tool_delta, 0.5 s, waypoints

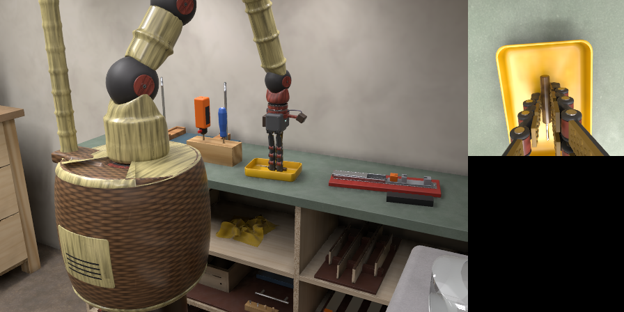R 129 544 1474, 0 100 0, -41 0 -91, 10. Base. Camera 1398, -1 33 94, 100 2 0

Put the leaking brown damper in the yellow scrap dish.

R500501507500500500519
